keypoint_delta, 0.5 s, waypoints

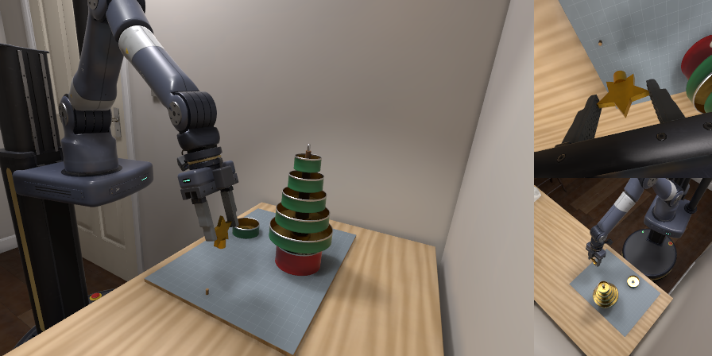R -73 246 486, 27 95 -15, 48 0 88, 59. Camera 1177, 2 28 96, 100 -6 0

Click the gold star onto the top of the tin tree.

R600348563504500508496500490
